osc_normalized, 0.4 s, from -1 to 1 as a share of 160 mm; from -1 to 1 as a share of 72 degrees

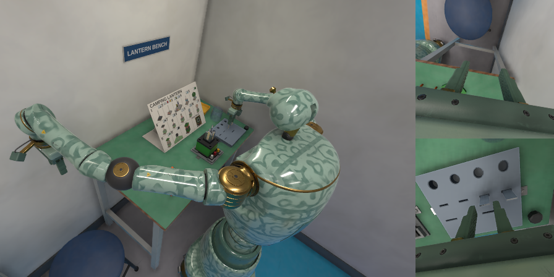R 537 -353 82, 0 0 -100, 25 -97 0, 30. L 521 613 255, 0 0 -100, 97 25 0, 54. Base. Camera -92 611 923, 46 -57 -67, -63 -75 20

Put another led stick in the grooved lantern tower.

[-0.004, -0.001, -0.106, 0.003, -0.015, 0.014, 0.45, 0.000, 0.000, 0.000, 0.000, 0.000, 0.000, 0.01, 0.000, 0.000, 0.000]
